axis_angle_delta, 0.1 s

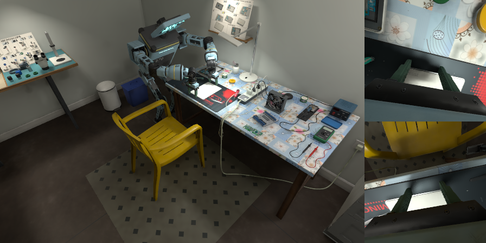R 648 -89 15, 0 0 -100, -100 -3 0, 70. L 640 172 17, -1 19 -98, 100 4 0, 70. Base. Camera 1783 -1052 1035, -60 44 -66, 63 77 -6

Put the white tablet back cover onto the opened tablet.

right position: 0.0 1.0 -0.1; rotation: 0.94 -0.32 -0.11 0.5; gripper: 7.0
left position: 0.0 -1.0 -0.1; rotation: -0.93 0.07 -0.36 0.5
base: 0.0 0.0 0.0
